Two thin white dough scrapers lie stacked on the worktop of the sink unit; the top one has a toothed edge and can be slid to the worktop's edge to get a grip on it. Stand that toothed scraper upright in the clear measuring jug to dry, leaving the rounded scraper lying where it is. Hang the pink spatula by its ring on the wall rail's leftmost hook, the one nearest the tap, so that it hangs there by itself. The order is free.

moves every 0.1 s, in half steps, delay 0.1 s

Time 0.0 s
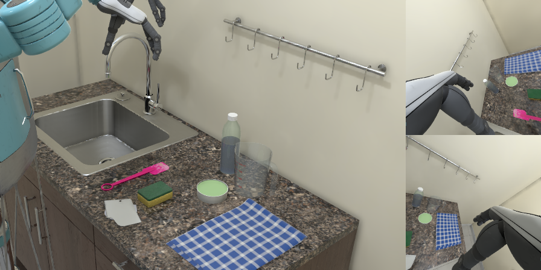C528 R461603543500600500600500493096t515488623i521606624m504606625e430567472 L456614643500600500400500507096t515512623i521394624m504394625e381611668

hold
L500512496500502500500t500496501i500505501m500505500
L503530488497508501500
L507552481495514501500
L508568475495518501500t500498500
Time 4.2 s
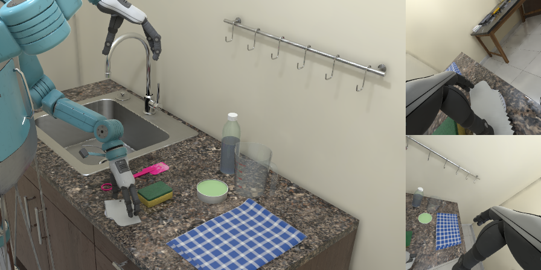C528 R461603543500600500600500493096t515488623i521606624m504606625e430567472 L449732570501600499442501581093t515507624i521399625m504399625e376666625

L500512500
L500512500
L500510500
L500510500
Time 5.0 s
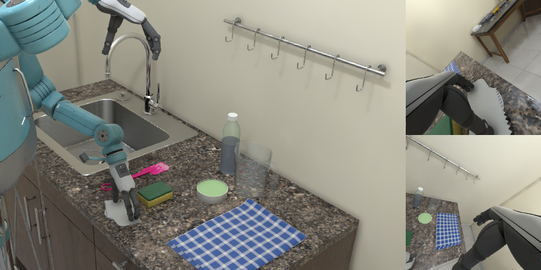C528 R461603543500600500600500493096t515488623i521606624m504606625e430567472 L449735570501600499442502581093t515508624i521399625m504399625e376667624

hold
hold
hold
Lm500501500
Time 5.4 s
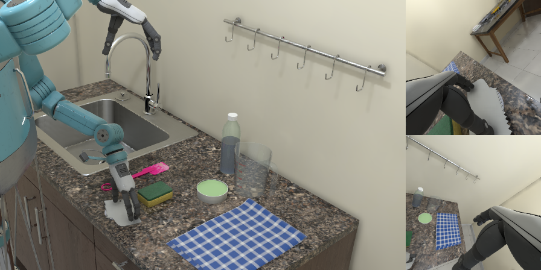C528 R461603543500600500600500493096t515488623i521606624m504606625e430567472 L449735570501600499442502581093t515508624i521399625m504399625e376667624

L497502501500506500500
L495502501500514500500
L491502504500520500500
L488502505500524500500
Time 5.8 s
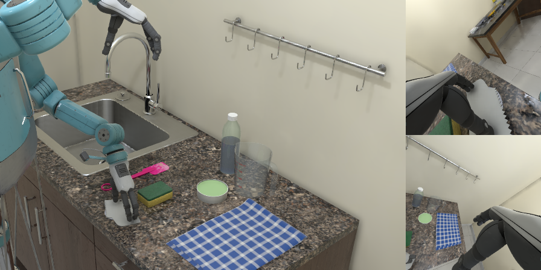C528 R461603543500600500600500493096t515488623i521606624m504606625e430567472 L448735570501600499449502586093t515507624i521399625m504399625e378666626

L486504504499530502500
L486504504499534502500
L484502504502536501500
L482502503502536501500
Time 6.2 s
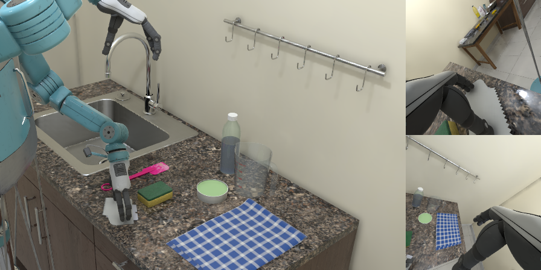C528 R461603543500600500600500493096t515488623i521606624m504606625e430567472 L446735571501600498467502594093t515507624i521399625m504399625e381664629

L484504504499536502500
L484504504499538502500t499499501
L483502506502538501500
L482502503502536501500
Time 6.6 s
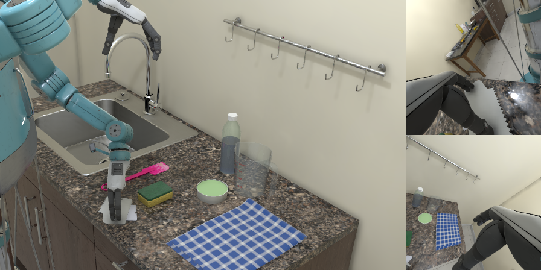C528 R461603543500600500600500493096t515488623i521606624m504606625e430567472 L442735572500600498496502600093t514507624i521399625m504399625e387661630

L484504504500536500500m501500501
L484504504500538500500
L484504504502538501500t501500500
L484504504502536501500
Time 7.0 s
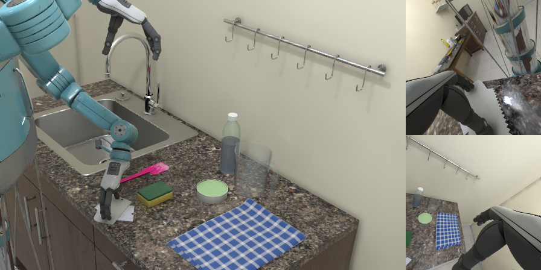C528 R461603543500600500600500493096t515488623i521606624m504606625e430567472 L439735573500600498520502598092t514507625i521399625m504399625e390660630

L482504503502536501500
L482502503501536503500
L484502504502536501500m500501500
L485504503500538500500
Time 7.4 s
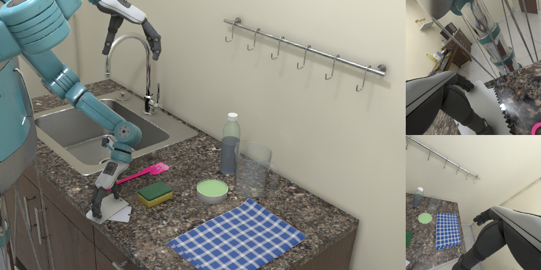C528 R461603543500600500600500493096t515488623i521606624m504606625e430567472 L435735573499600498544502590093t515507624i521399625m505399626e394660629

L485502503500538500500
L484502504502536501500t501500500
L484502504502536501500m499500500
L484502504500536500500
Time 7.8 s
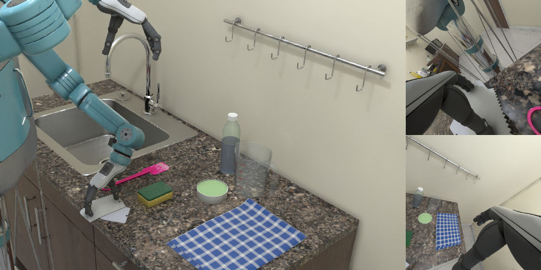C528 R461603543500600500600500493096t515488623i521606624m504606625e430567472 L432735574499600498566502575093t515507624i521399625m504400625e398659627

L485502503500536500500
L485502503500536500500
L485502503500538500500
L484502504500536500500
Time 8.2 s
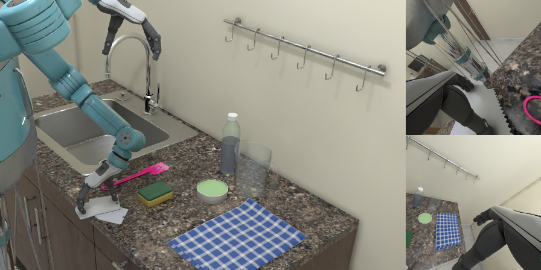C528 R461603543500600500600500493096t515488623i521606624m504606625e430567472 L429735575499600498585502552093t515508624i521399625m503400625e402658625

L485502503500534500500m501499500
L487502502500530500500
L490502501502524501500
L490502501502518501500
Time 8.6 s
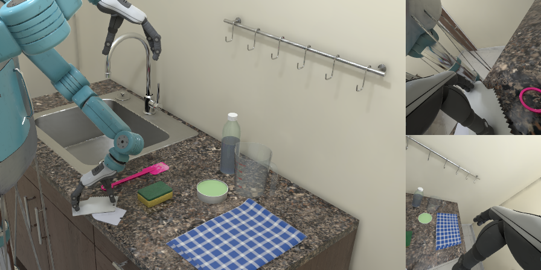C528 R461603543500600500600500493096t515488623i521606624m504606625e430567472 L426735576499600499594502534094t515508624i521399625m504399625e403658623

L493502500500512500500t500498500
Lt500498501
hold
Lt499498501
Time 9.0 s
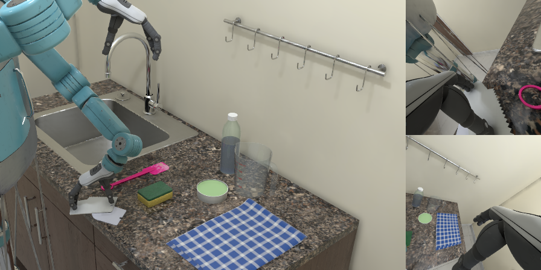C528 R461603543500600500600500493096t515488623i521606624m504606625e430567472 L425735576499600499596502527094t515508624i521399625m504399625e404658623

hold
L500494500
L500476500t500498500
L491462499502502497500t500497500i500505500m500505500
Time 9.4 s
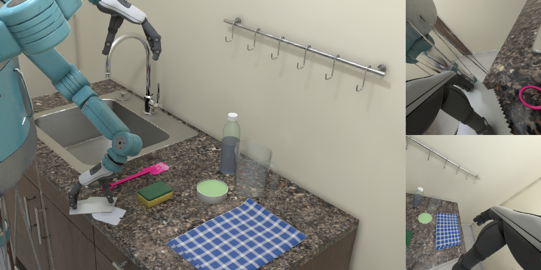C528 R461603543500600500600500493096t515488623i521606624m504606625e430567472 L425733576499600499596501527092t515506625i521399625m504399625e404658624

L469460501504506486500t500493500i500510500m500510500
L442472503506512474500t500490500i500512500m500512500
L423490508506516462500t500490500i500512500m500512500
L420508514506518455500t500491499i500512500m500512500
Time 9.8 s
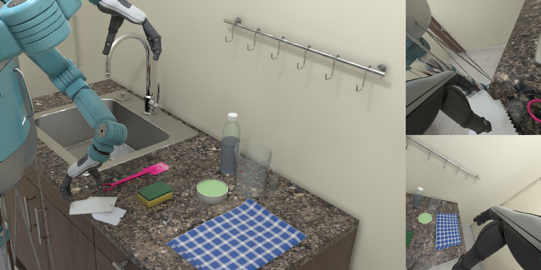C528 R461603543500600500600500493096t515488623i521606624m504606625e430567472 L417727577513599502597487521072t515497625i521411625m504410625e399656631

L433524519505516452500t500491499i500512500m500512500
L448532521503514451500t500490500i500512500m500512500
L461536523500514449500t500489500i500512500m500512500
L468532523497514450500t500489500i500510500m500512500
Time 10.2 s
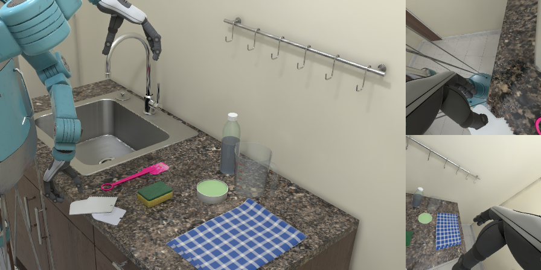C528 R461603543500600500600500493096t515488623i521606624m504606625e430567472 L405733582551586501586450508042t515484624i521428626m505427625e382654643

L471528518497516450500t500490500i500506500m500505500
L473522507497518450500t500495500
L475518495494518450500t501483496i499514496m500507498
L478514482493520452500t500498500i500501500m500503500
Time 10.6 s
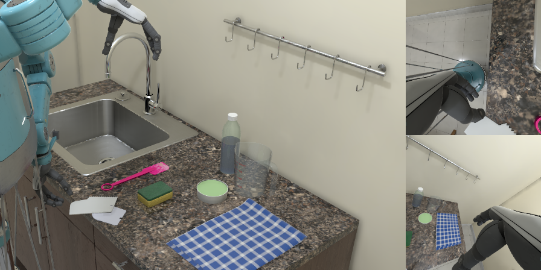C528 R461603543500600500600500493096t515488623i521606624m504606625e430567472 L400737583577563491563423502023t515473624i521437625m505433625e370653646

L480512470493522452500t500496500i500502500m500502500
L486510461493524452500t501487496i500506498m500504498
L494508459492526454500t500501501i500497501m500499501
L504508458491528456500m500498501
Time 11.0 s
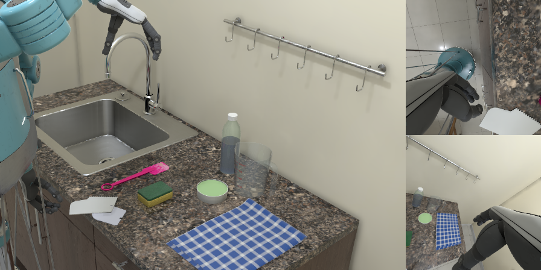C528 R461603543500600500600500493096t515488623i521606624m504606625e430567472 L397738575590533473534406498008t516463622i521442624m505438624e361656641

L516508465494526459500
L523506472495524465500
L525504477496520472500
L522502483497516477500t500501500
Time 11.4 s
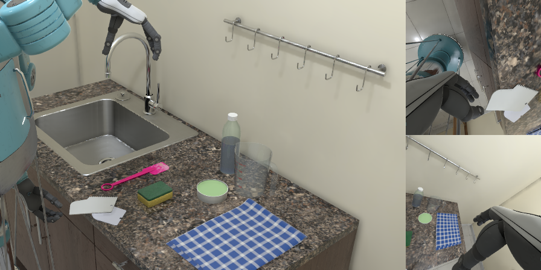C528 R461603543500600500600500493096t515488623i521606624m504606625e430567472 L401739568590508457509400499021t515471625i521435626m505435626e360660636

L514502487497512485500
L509502493499508490500
L505500499
hold
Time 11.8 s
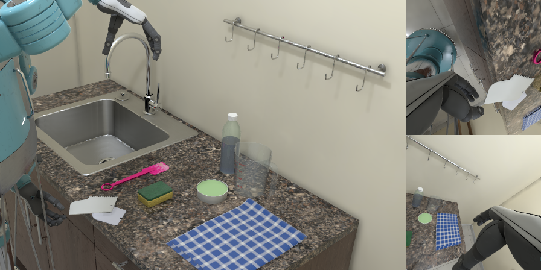C528 R461603543500600500600500493096t515488623i521606624m504606625e430567472 L403739566587500451500400500021t515471625i521435626m505435626e361661634

hold
hold
L506500506
L515500511
L523500516500502500500
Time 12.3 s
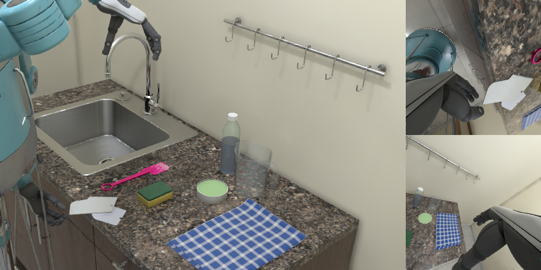C528 R461603543500600500600500493096t515488623i521606624m504606625e430567472 L404739567587501451501400500021t515471625i521435626m505435626e362661635

L527500518
L525500517
L523500516
L517500510
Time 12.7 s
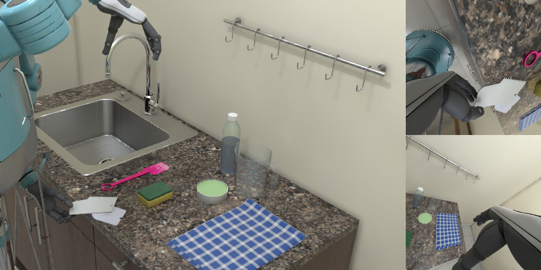C528 R461603543500600500600500493096t515488623i521606624m504606625e430567472 L410739571587501451501400500021t515471625i521435626m505435626e365659638

L512500507
L507500504
hold
hold
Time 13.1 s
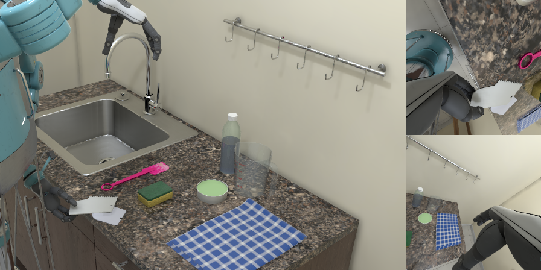C528 R461603543500600500600500493096t515488623i521606624m504606625e430567472 L411739572587501451501400500021t515471625i521435626m505435626e366659638

Lt500494500i500506500m500505500
hold
Li500507500m500506500
Lt500495500i500507500m500506500
Lt500495500i500507500m500506500
